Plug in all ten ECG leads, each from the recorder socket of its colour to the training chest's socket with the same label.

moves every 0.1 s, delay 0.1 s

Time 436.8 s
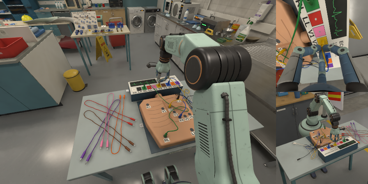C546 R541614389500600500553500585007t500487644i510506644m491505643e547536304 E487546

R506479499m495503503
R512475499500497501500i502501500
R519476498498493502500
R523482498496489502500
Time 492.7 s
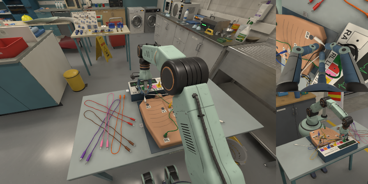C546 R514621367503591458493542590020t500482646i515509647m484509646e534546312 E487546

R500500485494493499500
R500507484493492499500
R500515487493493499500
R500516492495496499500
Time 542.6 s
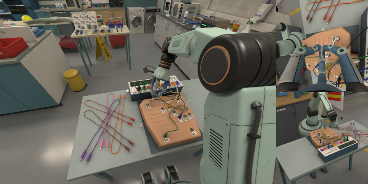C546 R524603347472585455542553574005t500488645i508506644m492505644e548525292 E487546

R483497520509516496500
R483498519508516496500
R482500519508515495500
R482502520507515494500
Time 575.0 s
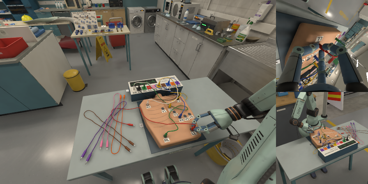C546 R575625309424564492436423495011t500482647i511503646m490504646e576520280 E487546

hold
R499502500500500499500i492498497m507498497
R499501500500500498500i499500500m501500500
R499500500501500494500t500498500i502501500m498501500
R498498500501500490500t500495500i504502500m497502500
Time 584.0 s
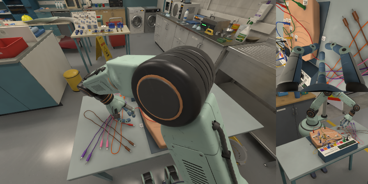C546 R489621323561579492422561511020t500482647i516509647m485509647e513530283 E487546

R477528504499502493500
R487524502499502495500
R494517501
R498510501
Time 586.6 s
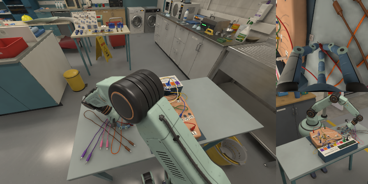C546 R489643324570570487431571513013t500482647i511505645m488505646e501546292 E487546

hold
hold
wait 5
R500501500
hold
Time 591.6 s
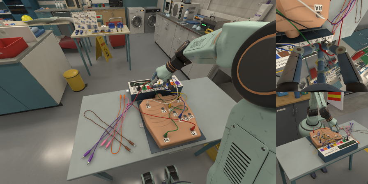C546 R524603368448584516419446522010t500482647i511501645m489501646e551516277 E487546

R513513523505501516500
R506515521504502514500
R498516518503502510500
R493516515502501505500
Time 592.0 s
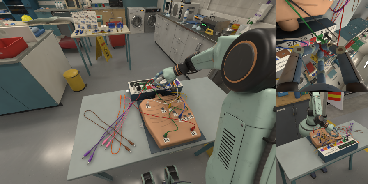C546 R528609378431569522434428519010t500482647i511501645m489501646e556522288 E487546

R493513511501500502500
R494510508
R495507506
R497504504
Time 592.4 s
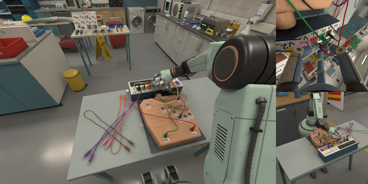C546 R525614382429567523436425518010t500482647i511501645m489501646e557527295 E487546

hold
hold
hold
hold
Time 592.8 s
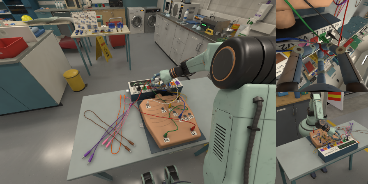C546 R525614383429567523436425518010t500482647i511501645m489501646e557528296 E487546

hold
hold
hold
hold
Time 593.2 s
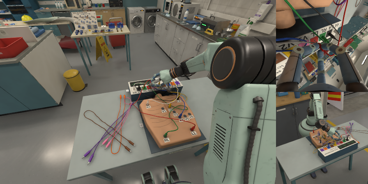C546 R525614383429567523436425518010t500482647i511501645m489501646e557527296 E487546

hold
hold
hold
hold
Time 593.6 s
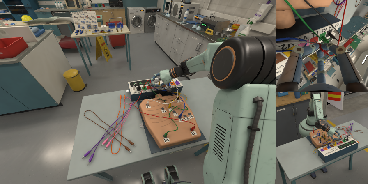C546 R525614383429567523436425518010t500482647i511501645m489501646e557527296 E487546

hold
hold
R499501501500500499500
R499502501499500499500
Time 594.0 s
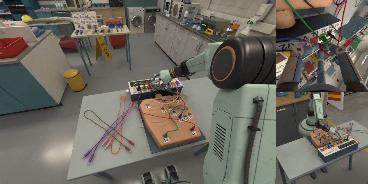C546 R525614383429567523436426518010t500482647i511501645m489501646e557527296 E487546

R500502501499500499500
R500503502
R499503502
R498503503
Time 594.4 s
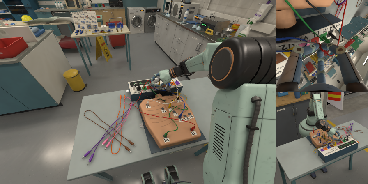C546 R525615384430568522435427519010t500482647i511501645m489501646e557528296 E487546

R497503503
R497503503
R498502502
R499502502
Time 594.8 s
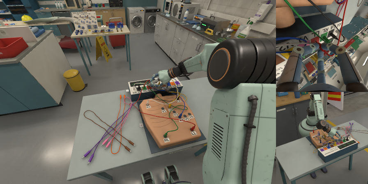C546 R524617385430568522435427519010t500482647i511501645m489501646e556529298 E487546

R499503501
R500504500
R501504499
R501505499
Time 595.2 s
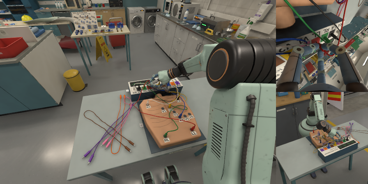C546 R524618385430568522435426519010t500482647i511501645m489501646e556529298 E487546

R500506500
R500506500
R500505500
hold
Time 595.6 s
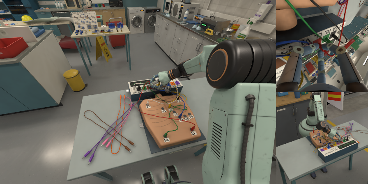C546 R524619385430568522435426519010t500482647i510502645m490502646e557530299 E487546

hold
hold
hold
Rt500498500i508509502m492509501
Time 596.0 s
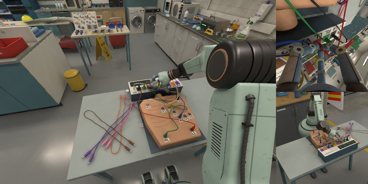C546 R524619385430568522435426519010t500482647i510502645m490502646e557530299 E487546

R499502500499500498500i510511502m491511501
R498501501498500494500i510511501m490511501
R498498501497500491500t500499500i504505500m495504500
R498496501496500488500i499500500m500499500
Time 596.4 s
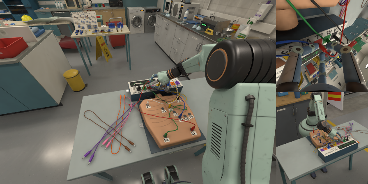C546 R524620385434572521431431520027t500481647i519512647m481513647e556530298 E487546

R497496500495500486500i498498500m502497500
R497496501495500484500i498498500
R497496501495500484500
R497496501495500484500
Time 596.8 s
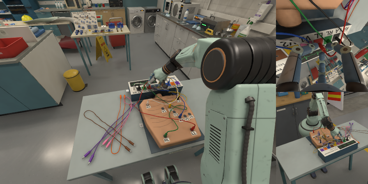C546 R523618385451586516418449524025t500480647i517510647m482510647e552528297 E487546

R497496501495500485500
R497497501495500485500
R497497501495500484500
R496497501495500484500
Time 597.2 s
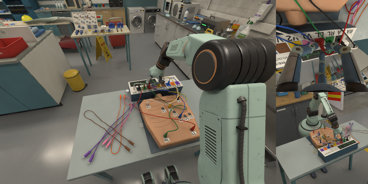C546 R523617385472596509408471528024t500480647i517510647m482510647e548529297 E487546

R496497502495500485500
R497497502496500487500
R498497501496500488500
R499499500497500492500
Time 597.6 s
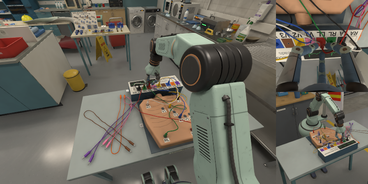C546 R522615386493600503405493529024t500480647i517509646m482510647e542533301 E487546

R499500500499500495500
Ri500502500
hold
hold
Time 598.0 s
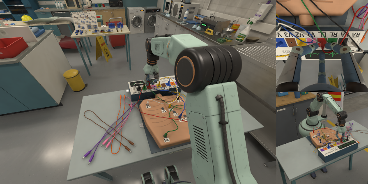C546 R522615386500600501404500529024t500480647i517509646m482510647e540535302 E487546

R499500501499500500500t500505500i496498500m505497500
hold
Rt500505500i496498500m505497500
Rt500505500i496498500m505497500
Rt500505500i495498500m505497500
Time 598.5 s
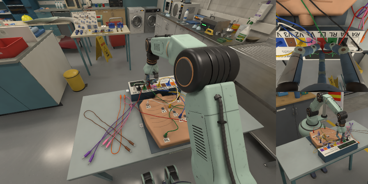C546 R522615386500600500404500529015t500485647i514507647m487508647e540535303 E487546

Rt500505500i495498500m505497500
R500501501t500506500i495498500m505497500
Rt500501500i495497500m505497500
R501504501t500502499i498499499m502499499
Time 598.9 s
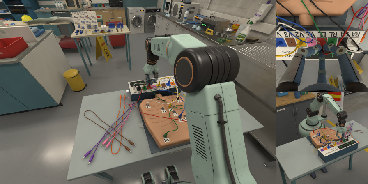C546 R522615386500600500404500529005t500490647i510506647m492504647e540535303 E487546

R501508501t500509496i489494494m510494494
R501512500t500511495i488493493m511494493
R500514500t500508497i491495495m509495495
R500514500
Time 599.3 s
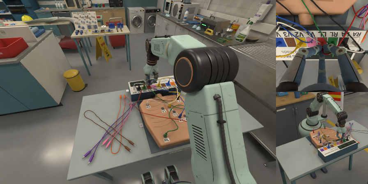C546 R522616387500600500404500529002t500492647i509506647m494504647e540536304 E487546

R500514501
R500514501
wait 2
R500509501
R500505501
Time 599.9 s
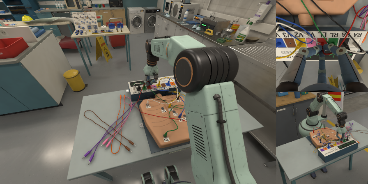C546 R522617387500600501404500529002t500492647i510506647m494504646e540536304 E487546

R500501501
R500499500
R500498500
Rt500508496i489493495m509494495
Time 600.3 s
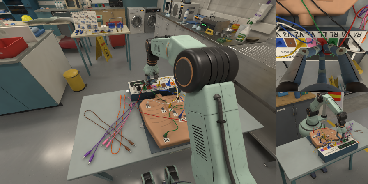C546 R522616386500600500404500529002t500492647i510506647m494504647e540536303 E487546

Rt500509495i488493493m510494493
Rt500510495i487492493m511493493
Rt500511494i486491492m513493492
Ri485491491m513492491
Rt500512493i484490490m514492490
Rt500513493i483490489m515491490
Rm516491489
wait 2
Rt500511494i484491490m513492491
Rt500502497i493496495m504498496
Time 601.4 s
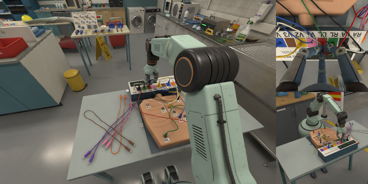C546 R522616386500600500404500529001t500492647i509506647m494503647e540535303 E487546

Rt500492499i504502498m493504499
Rt500489500i507504499m489507500
R500498500t500489500i508504500m488507501
Rt500494500i507504501m493504501
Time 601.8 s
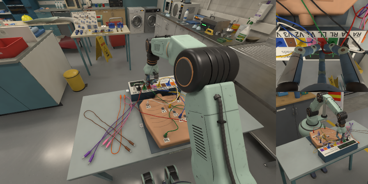C546 R522616386500600500404500529015t500484646i514508646m487507646e540535303 E487546

Ri503501500
R500501500
Rt500501500i499500500
R500500500
R500498500
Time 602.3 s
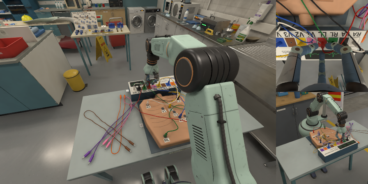C546 R522616386500600500404500529024t500480646i517510646m483510646e540535303 E487546

R500496500
R500495500
R500496500
R500497500
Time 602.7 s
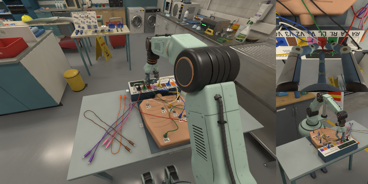C546 R522614386500600500404500529023t500481646i517510646m483510646e540535303 E487546

hold
hold
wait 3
R500501500
hold
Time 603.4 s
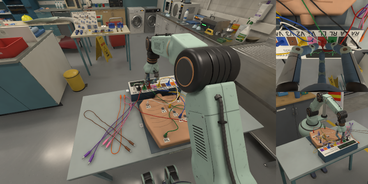C546 R522614386500600500404500529023t500481646i517510646m483510646e540535303 E487546

hold
hold
R499500499499497501500
R499501498498495501500
R499502498498492502500
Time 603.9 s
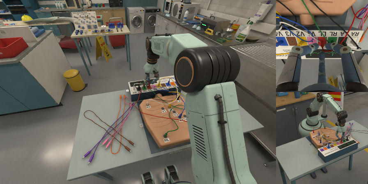C546 R522614386500600499404500528023t500481646i517510646m483510646e540535303 E487546

R499502498498490502500
R499502497497488502500
R498503497496486503500
R498504497496484503500
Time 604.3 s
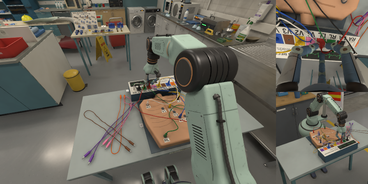C546 R522615385497600495401498513023t500481646i517510646m483510646e540536304 E487546

R499505497496484502500
R499504498496487502500
R499504499497491501500
R499507499498495500500
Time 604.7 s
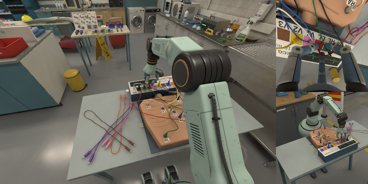C546 R521616384496599488401495491023t500481646i517510646m483510646e540539307 E487546

R499509499499498500500
R500510499
R500511499
R500511500
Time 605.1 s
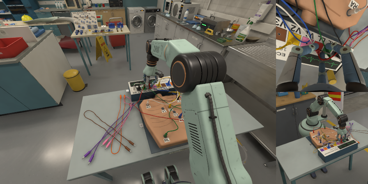C546 R521620383496599486401494487023t500481646i517510646m483510646e540541308 E487546

R500510500
R500507500m500500501
R500505500t500499501
R501505502t500501500i497498499m502498500
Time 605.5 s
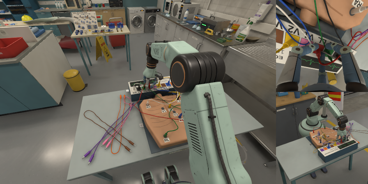C546 R521623383496599487401494487022t500481646i517510646m484510646e540541309 E487546

R502505504t500505498i492495496m507495497
R502505506t500507497i489493495m509493495
R502504506t500502499i496497498m503496498
R501503507t500498502i503501502m496499502
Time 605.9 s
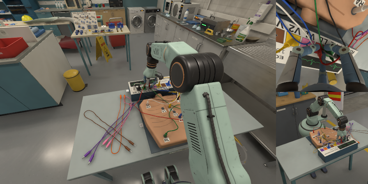C546 R521623384496599486401494487012t500485644i511507644m490509644e540542310 E487546

R501503508t500496503i505503503m494500503
Rt500496502
Rt500497502i501501501
Rm496499501
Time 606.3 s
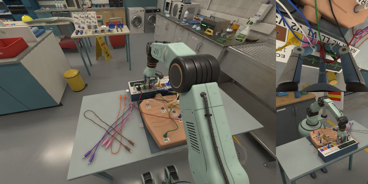C546 R522623386496599486401494487014t500486644i515508646m489509645e540544312 E487546

hold
hold
R500499502
R500494502501500500500
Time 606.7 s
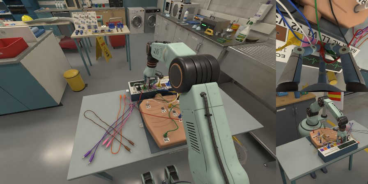C546 R522623386496599486401494487015t500486645i515509646m488509645e540544312 E487546

R500488501504500499500
R500484499507500498500t500496501i502501500m498502501
R500485498508500498500
R500490499507500498500
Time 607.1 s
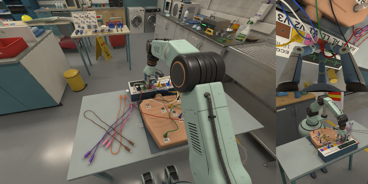C546 R522619386497600492401496487019t500482646i515509646m485508646e540540308 E487546

R501494500505500498500
R501496500
R500498500501500500500
hold
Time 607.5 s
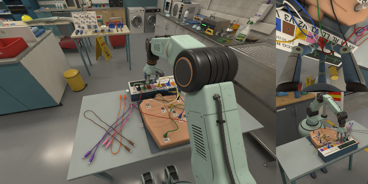C546 R522616386500600499401500486023t500480647i517510646m484510646e540536304 E487546

hold
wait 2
R501498501501498499500
R501496501501495499500
R501495500502493499500
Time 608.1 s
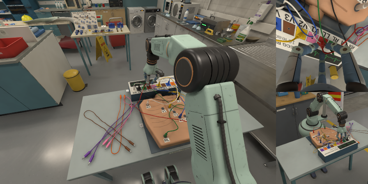C546 R522615386500600500401500485023t500480647i517510646m484510646e540535303 E487546

R501496501503491499500
R502497501503488499500
R502497502504485499500
R503497503505484499500
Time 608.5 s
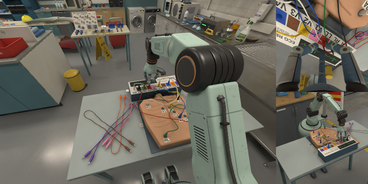C546 R523613387501600504404502472023t500480647i517510646m484510646e540534301 E487546

R504498504505485500500
R504501503504485500500
R504503503504485500500
R503504502505485500500
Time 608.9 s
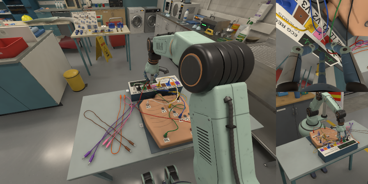C546 R524613389500599511413505450023t500480647i517510646m484510646e541531299 E487546

R503505502505485500500
R502507501503489500500
R501508501502494501500
R500509501
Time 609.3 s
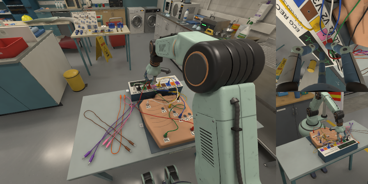C546 R525615390497599516425509434023t500480647i517510646m484510646e542530297 E487546

R501509500
R500511500
R500512500
R500511500
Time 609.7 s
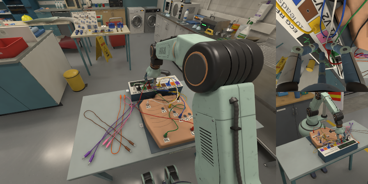C546 R525619390496598517427509433023t500480647i517510646m484510646e543530298 E487546

R500508500
R500506500
hold
R499504503
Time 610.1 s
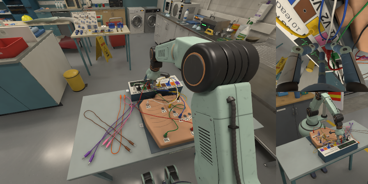C546 R525623390496598517427509433022t500480647i516509645m484510646e542531299 E487546

R499504505i502501502
R499503506
R499504507
R498504507i501501502
